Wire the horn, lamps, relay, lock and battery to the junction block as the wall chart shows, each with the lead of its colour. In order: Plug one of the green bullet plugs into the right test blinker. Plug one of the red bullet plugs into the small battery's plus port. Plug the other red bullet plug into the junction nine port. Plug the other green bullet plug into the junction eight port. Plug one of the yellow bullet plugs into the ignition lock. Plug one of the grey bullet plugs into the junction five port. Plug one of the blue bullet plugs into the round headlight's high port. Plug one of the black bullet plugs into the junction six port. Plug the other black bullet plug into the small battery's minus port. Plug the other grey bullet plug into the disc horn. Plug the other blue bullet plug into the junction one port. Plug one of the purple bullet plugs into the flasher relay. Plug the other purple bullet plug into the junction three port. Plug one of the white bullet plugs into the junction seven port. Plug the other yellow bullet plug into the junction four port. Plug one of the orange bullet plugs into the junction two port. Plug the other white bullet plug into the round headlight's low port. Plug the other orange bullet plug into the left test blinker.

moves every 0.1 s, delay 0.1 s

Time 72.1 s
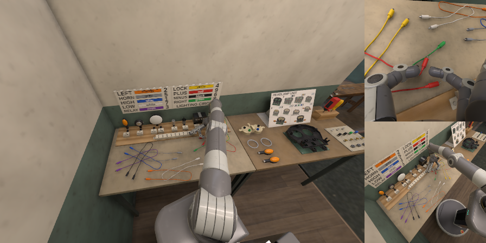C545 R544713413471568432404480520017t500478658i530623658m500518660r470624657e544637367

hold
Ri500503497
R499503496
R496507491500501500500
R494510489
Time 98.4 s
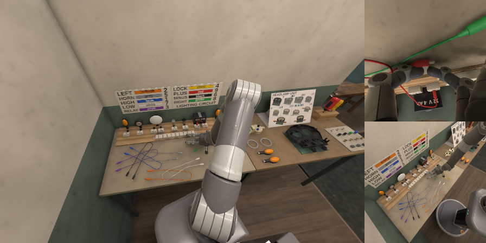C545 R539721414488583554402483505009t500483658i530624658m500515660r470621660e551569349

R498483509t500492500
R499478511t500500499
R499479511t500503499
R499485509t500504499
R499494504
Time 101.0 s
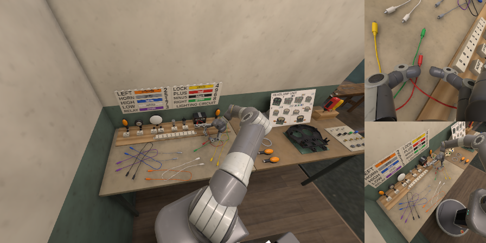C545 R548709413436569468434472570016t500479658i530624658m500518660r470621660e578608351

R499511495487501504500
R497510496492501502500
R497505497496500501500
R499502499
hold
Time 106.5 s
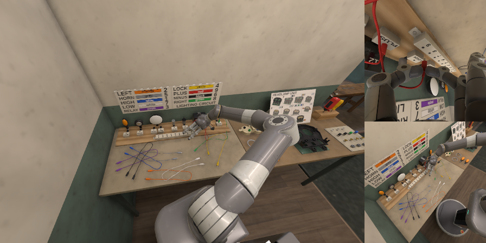C545 R519700432444579524456496410004t500483659i530603674m500510661r470595676e593599335

R499507501504498499500
Rt500517489m500475483r500499500
Rt500514491i500504498m500480487r500497501
Rt500510494i500503498m500485491r500496501
Ri500504498m500486492r500499501
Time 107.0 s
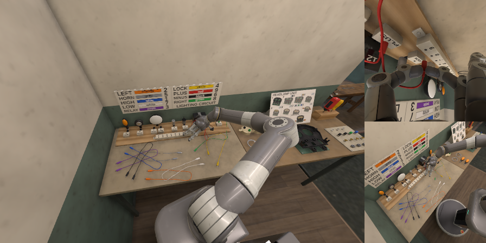C545 R519702432444578527459502409004t500483659i530604673m500510661r470593677e594601335

R500503498501500499500r500501500
R501506497503499498500
R501507498502500498500
R500507500
R500507500
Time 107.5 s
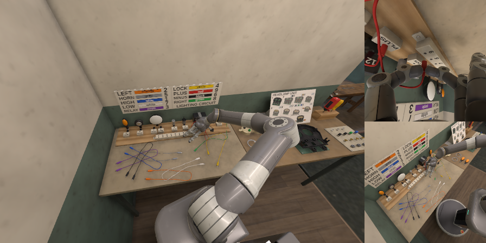C545 R519705432446579529459505409004t500483659i530605672m500510661r470593677e594601334

R500507500
R500506500
R500505500
R500503500
R500502500
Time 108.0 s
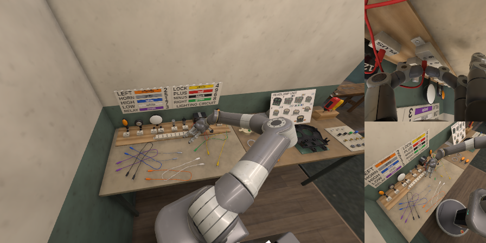C545 R519708432446579529459505409004t500483659i530605672m500510661r470593677e594603335

R500503500t500512493i500503498m500483490r500502499
R500503500t500513492m500481488
R500504500t500515491m500479486
R500506500t500516490m500476484
R500507500t500518489m500474482
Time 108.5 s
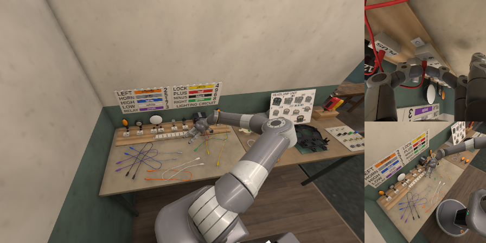C545 R519708432446579529459505409004t500483659i530605672m500510661r470595676e594604336

R500508500t500519488m500473481
R500509500
R500510499
R500510500
hold
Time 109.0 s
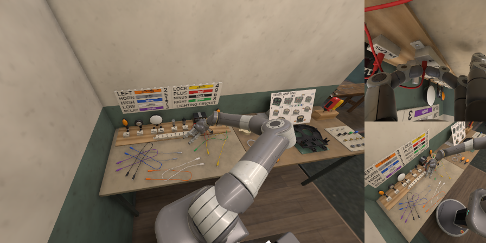C545 R519710432446579529459506409004t500483659i530605672m500510661r470595676e594605336

R500507500
hold
R500503500
R499500500
R499500500
hold
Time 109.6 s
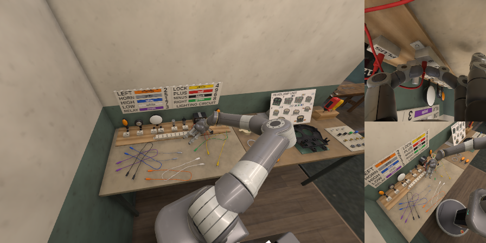C545 R519710432446579529459505409004t500483660i530605672m500510661r470595676e594605336

Rt500517489m500475484r500499500
Rt500514491i500501499m500480487r500498501
Rt500513492i500502498m500481489r500499500
Rt500509494i500505496m500487492r500507496
Rt500502497i500511493m500499496r500517491
Rt500497498i500518487m500508499r500527483
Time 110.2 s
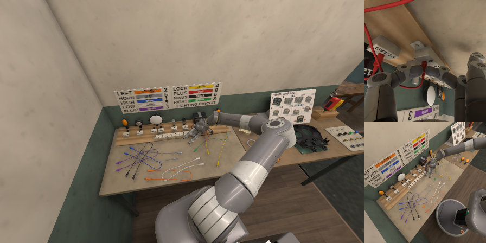C545 R519710432446579529459505409004t500483660i530603673m500510661r470597675e594605336

Rt500496498i500517488m500509499r500521486
Rt500495499m500509501r500516488
Ri500505496m500504501r500507494
Rt500499500i500506495m500501500r500504497
R501499500
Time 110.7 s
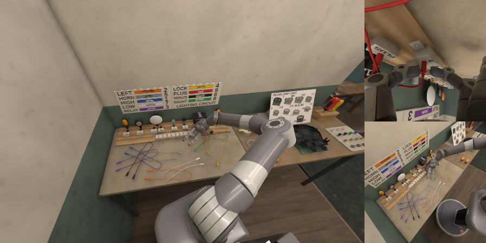C545 R519710432446579529459505409017t500479657i530621661m500519660r470623658e594605336

R504497498
R507493496
R512487489496502501500
R517482481490506503500
R518485469482512505500
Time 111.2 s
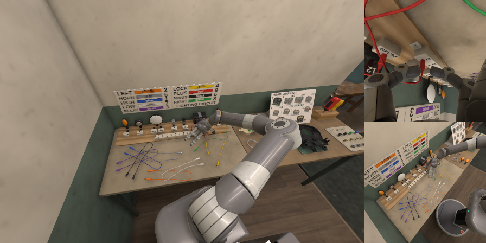C545 R523706428446579527456501410017t500479658i530623658m500519660r470624657e596602333

R516491458474516507500
R512498456469518507500e501485491
R508503459467519505500e497490499
R506505465465520503500e491491507
R505506470464521502500
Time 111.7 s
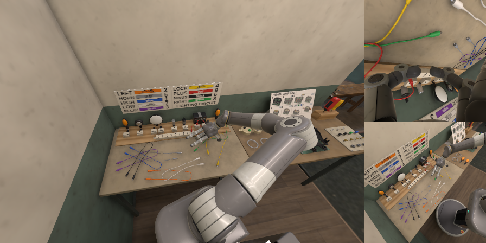C545 R530703406442581503433454442017t500479658i530624658m500519660r470624657e598592326

R504506476464521500500
R503506482464520498500
R502506489463519496500
R500507494463519494500
R499508501463518492500
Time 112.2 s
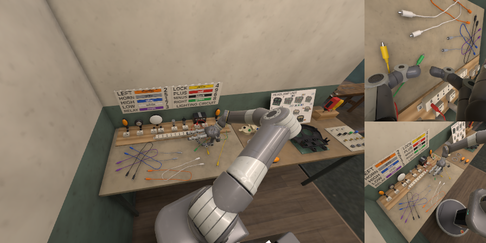C545 R532706395439574473421440513017t500479658i530624658m500519660r470624657e589591336

R498508506464517491500
R497509509469514490500
R496510508474511491500
R495510504482507494500
R496510500490504496500
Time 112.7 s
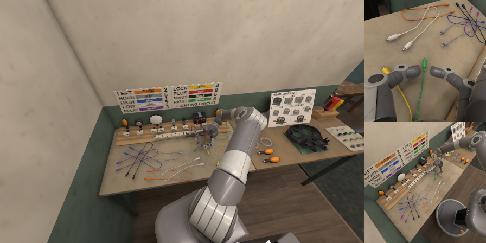C545 R531711397439561450425476562017t500479658i530624658m500519660r470624657e573605354

R498506499495501498500
R499502500499500499500
hold
hold
R495504496500500501500
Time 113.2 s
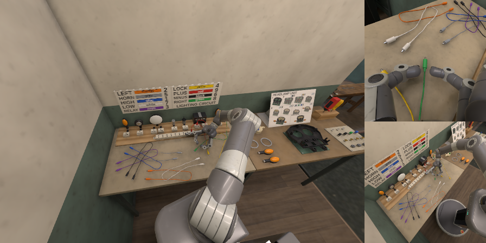C545 R530713397439559447426482565017t500479658i530624658m500519660r470624657e570610357

R490509494
R489513493501501501500
R490513494
R494512495
R497509498
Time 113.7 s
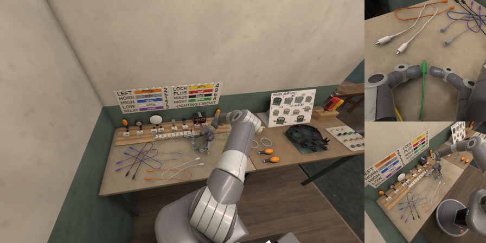C545 R525718394438559448427481566017t500479658i530624658m500519660r470624657e570611357

R499507499
R500504500t500505500m500496500
R500504500m500495500
Rt500505500m500495500
Rt500504500m500495500
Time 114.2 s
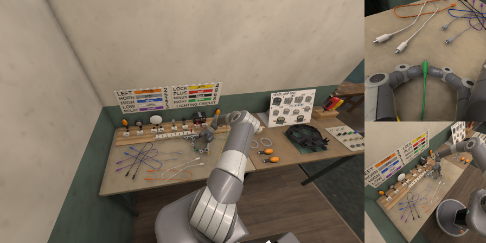C545 R525720394438559448427482566011t500481658i530624658m500515660r470624657e570613358

Rt500504500m500495500
Rt500504500m500495500
Rt500504500m500495500
Rt500502498m500495497
Rt500508495i500498502m500486491r500494505
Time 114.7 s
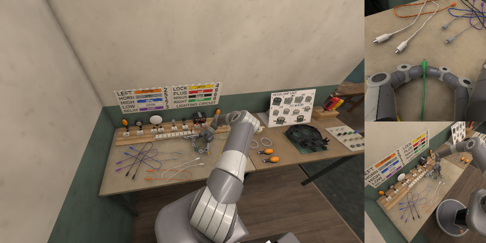C545 R525720394439559448427482566005t500484659i530624658m500511661r470624657e570613357

Rt500514491i500494505m500478484r500493506
R499502500t500515490i500490508m500476482r500493506
R499500500t500517490i500491507m500475482r500492506
R499496500i500492506r500492506
R500489500i500492505r500492506
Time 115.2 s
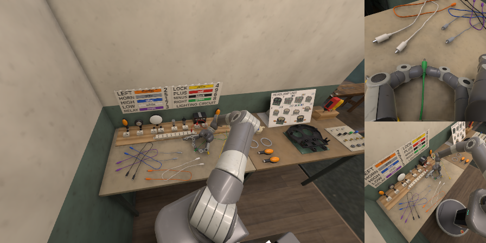C545 R525720394438559448427482566004t500484658i530614666m500511661r470615665e570612357

R500483500t500514492i500492505m500479486r500492505
R500481499t500510494i500492505m500484490r500492505
R500481500t500508495i500492505m500487492r500492505
R500485500i500493504r500492504
R500490500i500496502
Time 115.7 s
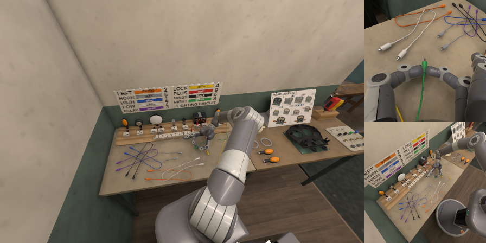C545 R525711394438559449427481566004t500484659i530602673m500511661r470603673e571606355

hold
Ri500499500r500496501
R500500500i500498501r500496502
hold
R500498500i500497501
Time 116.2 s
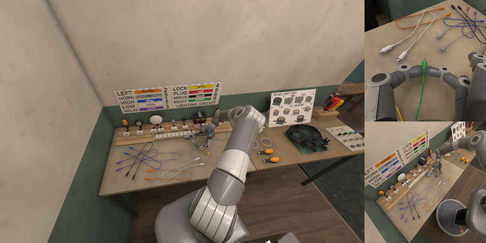C545 R525709394438559448427481566004t500484659i530598675m500511661r470596676e571604355

R499492502504498502500e505495496
R498483505510495504500
R496473511519491507500i500499500
R492466517527487510500t500510494m500484490
R492467521531484511500t500511493m500482489
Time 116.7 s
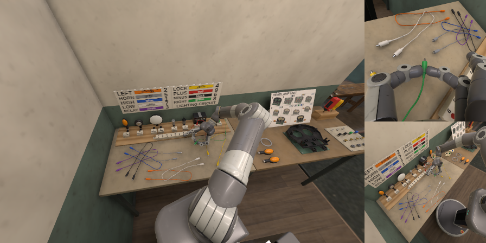C545 R524700398438564455423461551004t500484659i530595676m500511661r470594677e574598352

R492471522534483510500t500513492m500480487
R491478523535481509500t500514491m500478485
R490484523535480508500t500516490m500476483
R490491523536479506500t500517489m500475482
R491496523536479504500
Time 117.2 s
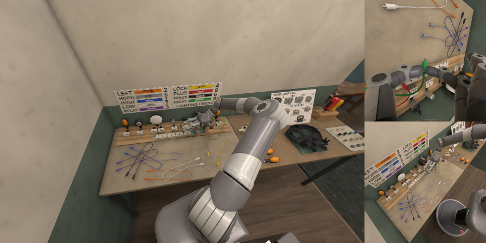C545 R518688411438576479426435484004t500484659i530595676m500511661r470594677e580587343

R491502523536479503500e517509489
R490508523536478501500e517514491
R490513524536478499500e515517494
R490517523535479497500
R492522519530482496500
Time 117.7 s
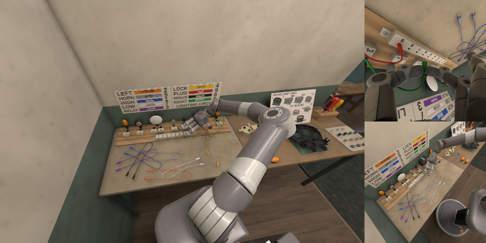C545 R513692425440580507449469419004t500484659i530595676m500511661r470594677e587592338

R494524515525485496500
R496521509517490497500e509525499
R498517503509496498500e509522497
R500510500504499500500
R500503500501500500500t500516490i500499501m500476484
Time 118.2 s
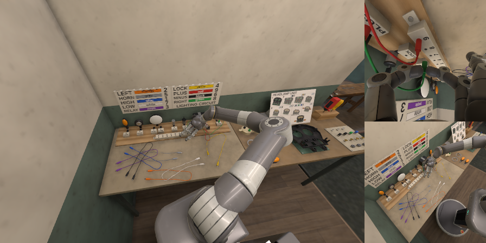C545 R511702431441578522468502405004t500484659i530595676m500511661r470594677e592604338

Rt500513492i500497501m500481488r500497501
Rt500509495i500496502m500486492
R500501499i500498501
Ri500501500r500501500
Rr500502499
R500501499
hold
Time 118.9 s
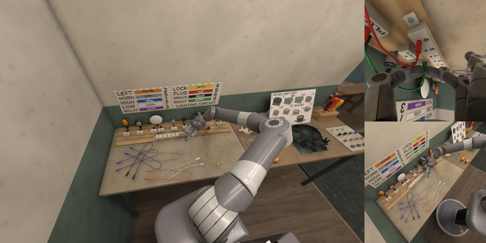C545 R511702431442578522467502405004t500484659i530593677m500511661r470593677e593605337

hold
hold
R500505499
R500509499501500499500
R500510500
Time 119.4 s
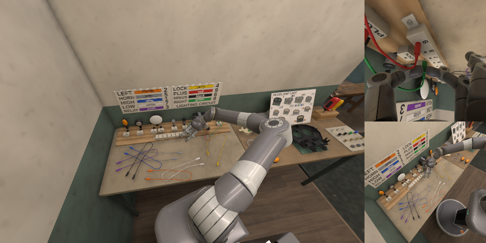C545 R511704431442578522467502405004t500484659i530593677m500511661r470594677e593605338

R500508500
R500506500
R500505500
R500504499
hold
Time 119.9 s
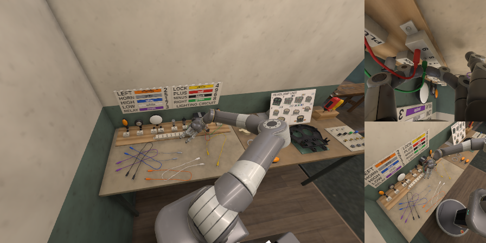C545 R511708431442578523468503405004t500484659i530593677m500511661r470594677e593608338

R500502500
R500503500t500511494i500501499m500484491r500501500
R500504500t500512493m500481489
R500505500t500514492m500479487
R500506500t500515491m500477485
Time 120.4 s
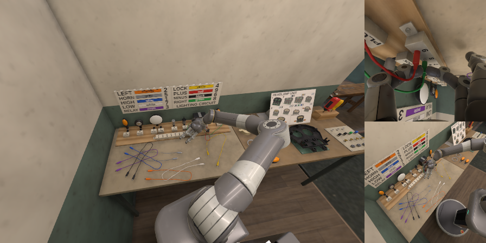C545 R511709431442578523467504406004t500484659i530594676m500511661r470595676e593608339

R500507500t500517490m500475483
R501509500t500517489m500474482
R501510500
R500509500
R500508500
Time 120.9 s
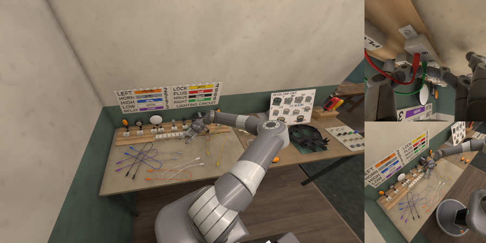C545 R511710431442578523467504406004t500484659i530594676m500511661r470595676e593609339

hold
hold
R500501500
R500498500
R500497500
Rt500516489m500476483r500499500
